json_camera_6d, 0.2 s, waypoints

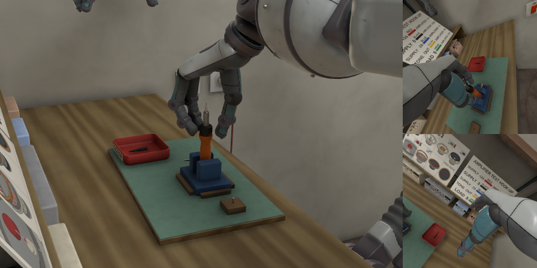R -161 -261 1014, -2 93 37, -84 19 -51, 119, tips 21 -14 152, 30 130 154, 6 130 155. L 12 -16 917, 0 93 38, 88 18 -43, 30, tips 21 -33 153, 33 -83 155, 9 -83 155. Camera 451, 2 -93 -37
{"right": {"position": [-0.161, -0.261, 1.014], "rotation": [0.540, 0.320, -0.778, -0.842, 0.187, -0.507], "gripper": 0.119, "thumb": [0.021, -0.014, 0.152], "index": [0.030, 0.130, 0.154], "middle": [0.006, 0.130, 0.155]}, "left": {"position": [0.012, -0.016, 0.917], "rotation": [0.467, -0.334, 0.819, 0.884, 0.180, -0.431], "gripper": 0.030, "thumb": [0.021, -0.033, 0.153], "index": [0.033, -0.083, 0.155], "middle": [0.009, -0.083, 0.155]}}

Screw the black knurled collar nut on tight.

{"right": {"position": [-0.161, -0.261, 1.015], "rotation": [0.540, 0.320, -0.779, -0.842, 0.187, -0.507], "gripper": 0.119, "thumb": [0.021, -0.014, 0.152], "index": [0.030, 0.130, 0.154], "middle": [0.006, 0.130, 0.155]}, "left": {"position": [0.011, -0.016, 0.918], "rotation": [0.094, -0.373, 0.923, 0.996, 0.043, -0.084], "gripper": 0.030, "thumb": [0.021, -0.033, 0.153], "index": [0.033, -0.084, 0.155], "middle": [0.009, -0.084, 0.155]}}
